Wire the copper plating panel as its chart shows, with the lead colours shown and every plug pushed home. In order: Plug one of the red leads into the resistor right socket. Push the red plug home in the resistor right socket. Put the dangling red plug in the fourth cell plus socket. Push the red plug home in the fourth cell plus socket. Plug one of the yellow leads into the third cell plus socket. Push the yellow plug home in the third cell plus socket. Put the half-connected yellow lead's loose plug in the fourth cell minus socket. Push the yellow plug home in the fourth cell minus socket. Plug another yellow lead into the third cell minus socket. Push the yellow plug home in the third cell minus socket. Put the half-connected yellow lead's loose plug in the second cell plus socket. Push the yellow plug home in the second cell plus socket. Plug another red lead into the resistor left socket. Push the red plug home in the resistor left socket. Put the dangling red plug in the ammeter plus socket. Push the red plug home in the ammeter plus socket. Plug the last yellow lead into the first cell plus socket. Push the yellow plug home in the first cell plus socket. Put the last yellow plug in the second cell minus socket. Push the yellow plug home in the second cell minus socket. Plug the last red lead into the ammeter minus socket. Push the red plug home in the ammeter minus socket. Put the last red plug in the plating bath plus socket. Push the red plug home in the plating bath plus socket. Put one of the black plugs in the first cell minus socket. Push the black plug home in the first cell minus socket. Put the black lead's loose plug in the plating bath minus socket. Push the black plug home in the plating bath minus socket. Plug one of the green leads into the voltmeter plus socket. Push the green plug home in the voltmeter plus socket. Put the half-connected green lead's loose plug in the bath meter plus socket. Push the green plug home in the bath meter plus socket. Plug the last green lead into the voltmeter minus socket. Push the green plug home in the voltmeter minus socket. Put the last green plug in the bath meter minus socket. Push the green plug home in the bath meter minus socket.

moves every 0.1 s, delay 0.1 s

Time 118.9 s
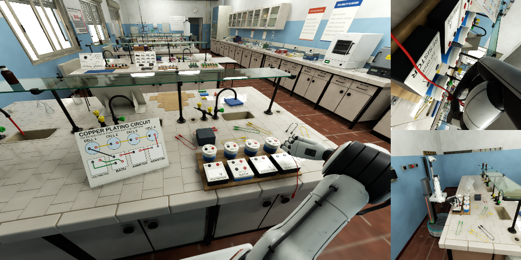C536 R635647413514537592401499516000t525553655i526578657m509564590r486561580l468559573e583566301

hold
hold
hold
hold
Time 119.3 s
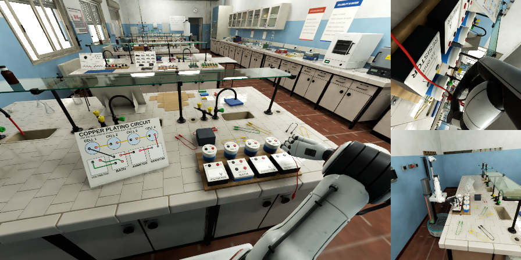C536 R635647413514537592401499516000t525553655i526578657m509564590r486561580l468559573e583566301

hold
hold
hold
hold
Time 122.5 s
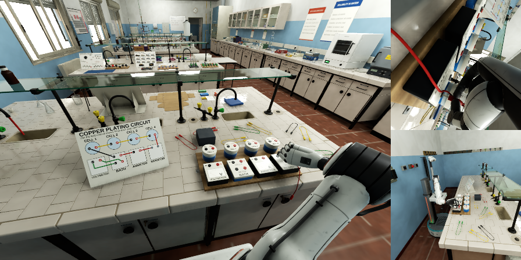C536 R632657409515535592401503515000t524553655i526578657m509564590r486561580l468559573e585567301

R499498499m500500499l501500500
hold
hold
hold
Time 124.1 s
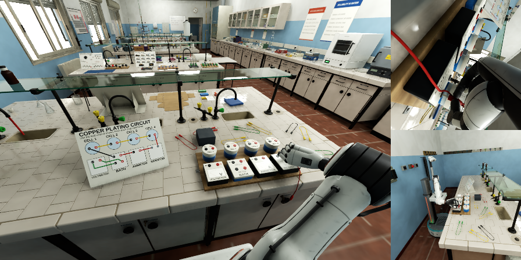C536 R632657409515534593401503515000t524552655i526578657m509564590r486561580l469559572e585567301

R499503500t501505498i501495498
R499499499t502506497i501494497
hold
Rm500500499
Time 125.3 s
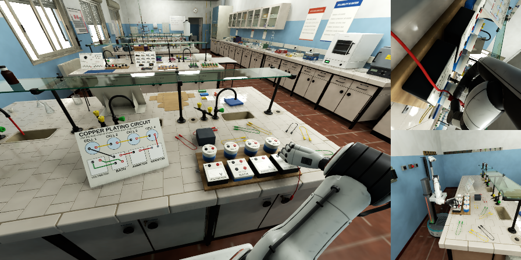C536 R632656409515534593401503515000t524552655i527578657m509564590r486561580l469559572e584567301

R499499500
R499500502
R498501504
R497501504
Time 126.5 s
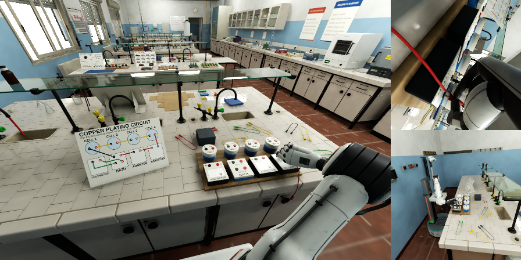C536 R632658410515534593401503515000t524553655i526578657m509564590r486561580l469559572e585568302

R499499500t502508497i502492496m500500499
Rt502509496
hold
R499499499i501491495
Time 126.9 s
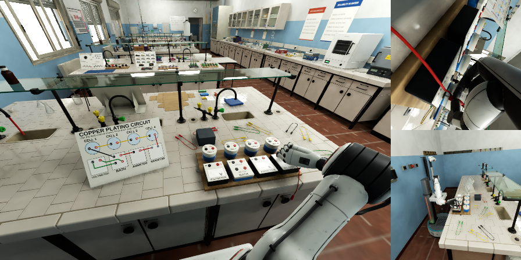C536 R632658410515534593401503515000t524553655i527578657m509564589r486561580l469559572e585568302

hold
hold
Rt501508497i501492496
Rt501505498i501495498l500501499
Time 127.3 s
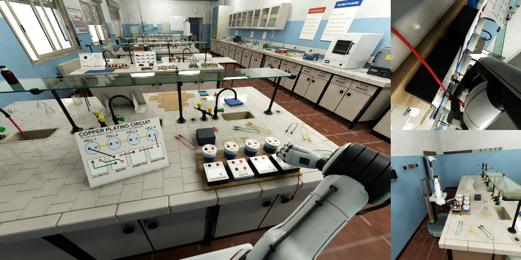C536 R632658410515534593401503515000t524553655i526578657m509564589r486561580l469559572e585568302

Rl501500500
R499500499m500500501
R499501500
R499503500r500500501
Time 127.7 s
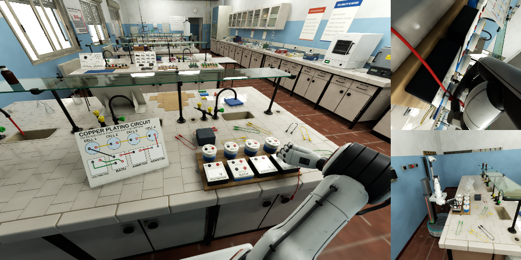C536 R632658410515534593401503515000t523553655i526578657m509564590r486561580l469559572e585568302

R499505499t501506497i501494497
R500507499t502507497i501493496r499500500
R500507500t502508497i501492496
R499506500i502491495m500500499
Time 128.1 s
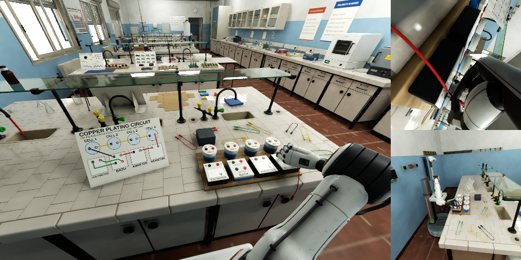C536 R632660410515534593401503515000t523553655i526578657m509564590r485561580l469559572e586569303

Rt502509496i502490495r500501499
hold
hold
R499502500i502491495m500500501
Rt502505497i501495497m500499505r500498503l501499502
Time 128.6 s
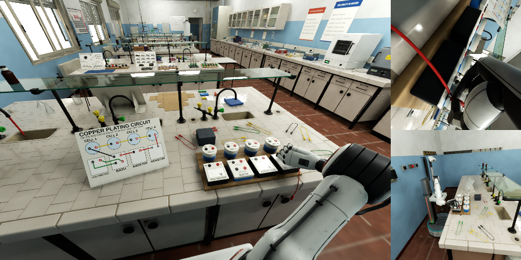C536 R632660410515534593401503515000t523553655i526578657m509564589r485561580l469559572e586569303

R499501500t502500499i500502499m500499508r501495507l501498505
R499498500t501497500i499506500m499499514r500497512l501497510
R499490500t501496500i499506500m499499511
R499482500t500496501i499505501r500500506l500499505
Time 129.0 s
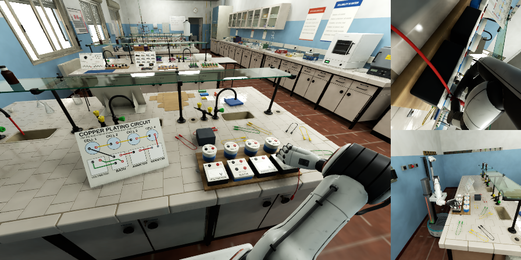C536 R632660410515534593401503515000t524551654i526582657m509562601r486557590l470556580e585568302

R499478499t500498500i500501500m500500503l500500503
R499479499
R499486499t500501500i500499500
hold
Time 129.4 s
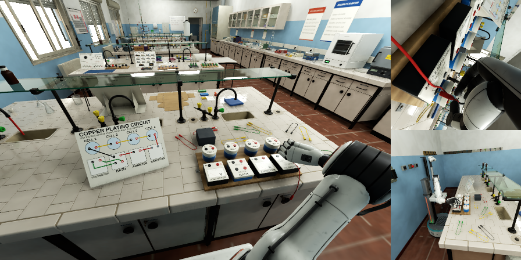C536 R632651410516534593401503515003t524549654i526585657m509561606r486557593l469556585e582565300

hold
hold
Rt500502500i500497500
Rt500504500i500494500
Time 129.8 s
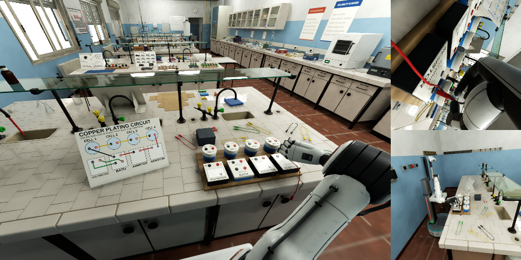C536 R632651410515534593401503515002t524550655i525585657m509561606r486557593l469556585e583565300

R499500499t500504500
Rt500504500i501494499
R499500499t500503500i501494499
R499501499t500503500i501494500
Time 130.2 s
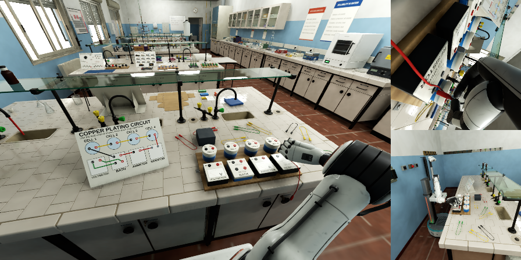C536 R632651410515534593401503515000t524555655i526577657m509561606r486557593l469556585e583565300

R499503499t500504500
R499505499t500504500i501495499
R499505499t500505499
R499506499t500505499
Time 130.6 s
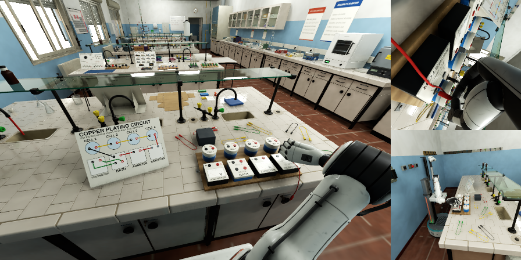C536 R632652410515534593401503515000t525557655i527575658m509561606r486557593l469556585e583566301

R499508500t500503498m500500499
R499509500t501506497i501493496m500500496r500501497l501500497
R499511499t501509495i502490494m500499495r500500496l501501496
R499513499t501510495i502489494m500500495r500500496
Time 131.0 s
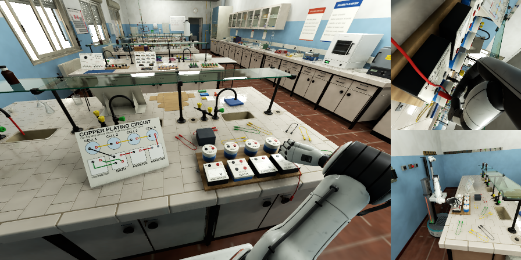C536 R632653410516533593401503515000t525558655i527575658m509562603r486558592l470556583e584566301

R499514499m500500495r500500496l501501496
R499512500499499500500m500500495r500500496
R499514500498499500500m500500496r500501496l501501497
R499516500m500500496r500501496l500501497
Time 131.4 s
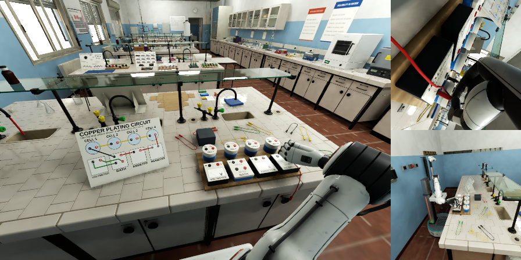C536 R633654410515534593401503515000t525558655i527575658m509561596r486558586l470557578e585567302

R500500501500500500500m500500496r499501496l500501497
Rm500500496r499501496l500501497
Rm500501497l500501497
Rm500502498r500502498l500501498
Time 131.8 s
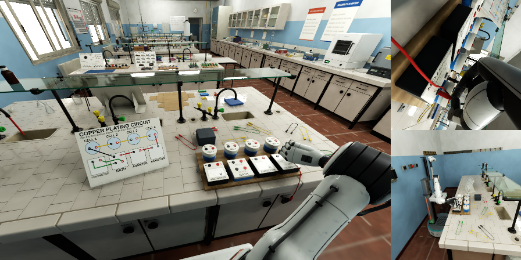C536 R632654410515534593401503515000t525558655i527574658m509562591r486559581l469559574e584567301

Rm500502498r500502498
Rl500500499
R499500500r499502499
R499499500
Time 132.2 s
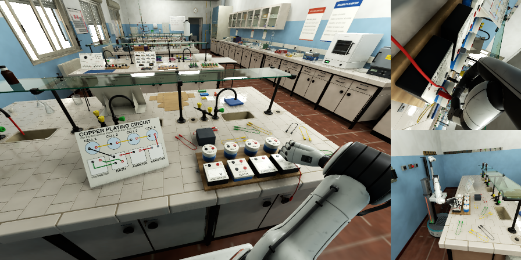C536 R632654410515534593401503515000t525558655i527574658m509564589r486561579l469559572e584567301

hold
hold
Rt500509495i501490494
Rt500503497i500497496m500499505r500498503l501498503
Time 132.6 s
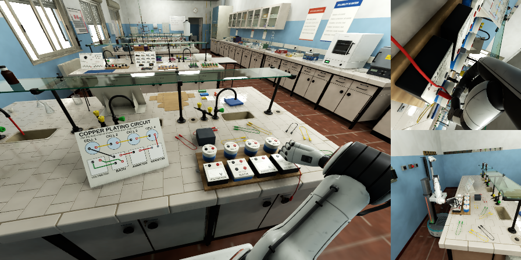C536 R632654410515534593401503515000t525558655i527574658m509564589r485561579l469559572e584567301

Rt500494499i499507498m500500507r501495507l501498505
Rt500489500i499512499m500499514r500498509l501497510
Rt500489501i499511501r500499506l501498509
Ri499506501r500500503
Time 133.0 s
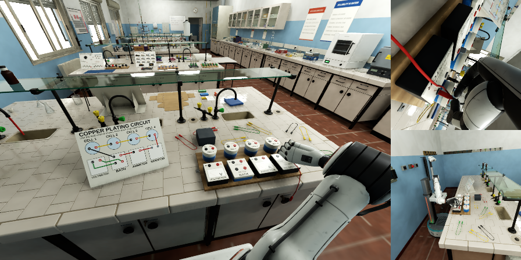C536 R632654410515534593401503515005t524548655i525586657m509562603r486558589l469555583e584567301

Rt500498500m500500503r500500503
Rr500500503
R499499497r500500503
R498497491
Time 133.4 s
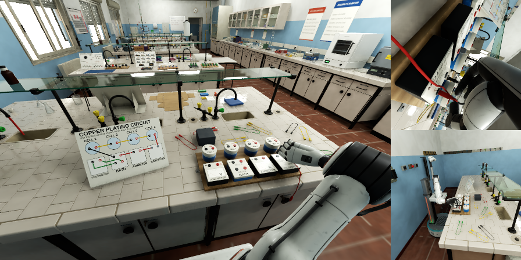C536 R632654410515534593401503515007t524546655i525587657m509562605r486558592l470555584e584567301

R497495483r500499502
R496493473
R495487464r500500501
R493474454500499500500
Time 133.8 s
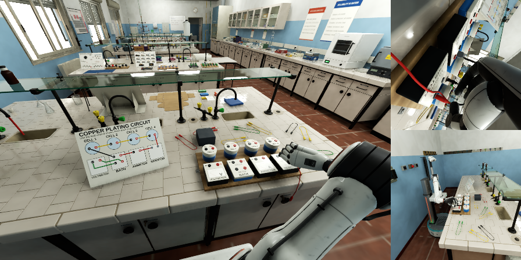C536 R631651399515533593401503515007t524546655i525587657m509562605r486557594l470555584e581561295

R495462449499497500500
R502457454497493501500
R510468461496489501500i500499500
R515507466495487502500
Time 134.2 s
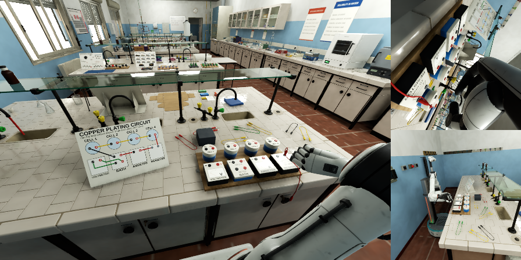C536 R632635377505537593400504504006t524547655i525587657m509562605r486557594l470555584e576555285

R517544470496488503500
R516562474497490504500
R513566478498492504500
R510568482498494503500
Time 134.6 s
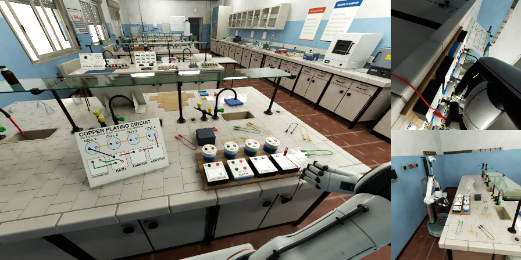C536 R637658367491540591400498491006t524547655i525587657m509562605r486557594l470555584e594570287

R507569486498495502500
R505568489498497501500
R504564491499498501500
R503552493499499501500
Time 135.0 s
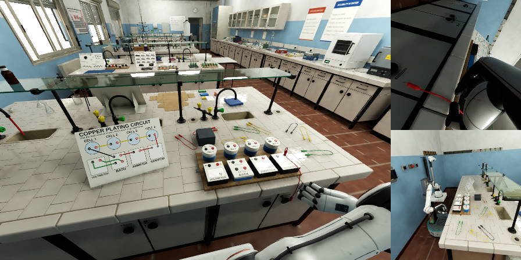C536 R640690361483540590402494483006t524547655i525587657m509562605r486557594l470555584e607590290

R502543494499499500500
R501533495499499499500
R500524496
R499512498
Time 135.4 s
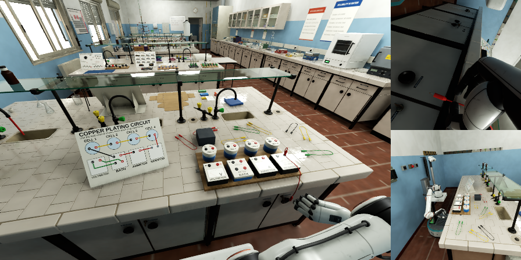C536 R640703359481540590402494482006t524547655i525587657m509562605r486557594l470555584e612602290

R499503500499501500500
R499499500
hold
hold
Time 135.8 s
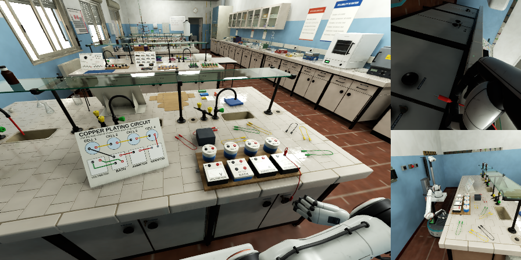C536 R640703359481541589402494482006t524547655i525587657m509562605r486557594l470555584e612602290

R496506507500500499500
R492513514
R490514516501499499500
R492510514
